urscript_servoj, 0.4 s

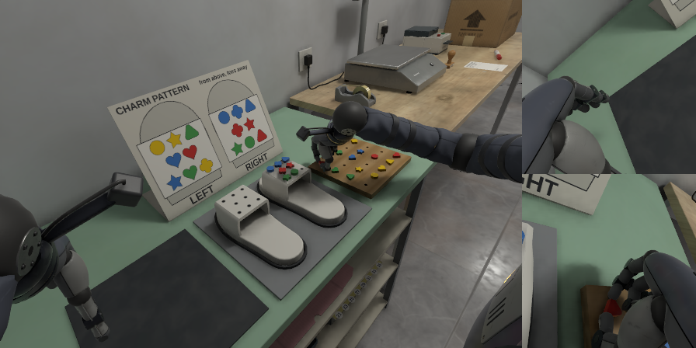R joints 50 39 -44 109 26 -103 68, 577 -250 17, 2 -1 -100, 87 -48 2, 8, tips 18 31 106, 18 63 108, 6 43 68, -10 40 61, -21 39 55. L joints 94 80 -71 119 78 -82 40, 482 356 174, 0 0 -100, -100 -2 0, 96, tips 15 12 123, 21 -103 125, 4 -106 126, -13 -107 121, -28 -104 102. Torso joints 598. Camera 158 303 491, 64 -50 -58, -67 -74 -10
servoj([0.8771, 0.6863, -0.7757, 1.8964, 0.4560, -1.8035, 1.1807]) # right
rq_move(235) # right
set_thumb([0.018, 0.031, 0.106]) # right
set_index([0.018, 0.063, 0.108]) # right
set_middle([0.006, 0.043, 0.068]) # right
set_ring([-0.010, 0.040, 0.061]) # right
set_little([-0.021, 0.039, 0.055]) # right
servoj([1.6405, 1.3924, -1.2330, 2.0727, 1.3678, -1.4229, 0.6932]) # left
rq_move(0) # left
set_thumb([0.015, 0.012, 0.123]) # left
set_index([0.021, -0.103, 0.125]) # left
set_middle([0.004, -0.106, 0.126]) # left
set_ring([-0.013, -0.107, 0.121]) # left
set_little([-0.028, -0.104, 0.102]) # left
set_torso([0.598])

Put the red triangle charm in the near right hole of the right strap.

servoj([0.9515, 0.6354, -0.7656, 1.9104, 0.4767, -1.9086, 1.1757]) # right
rq_move(240) # right
set_index([0.018, 0.060, 0.107]) # right
set_middle([0.006, 0.043, 0.067]) # right
set_little([-0.021, 0.040, 0.054]) # right
servoj([1.6401, 1.3933, -1.2332, 2.0723, 1.3680, -1.4218, 0.6923]) # left
set_index([0.021, -0.105, 0.125]) # left
set_middle([0.004, -0.107, 0.126]) # left
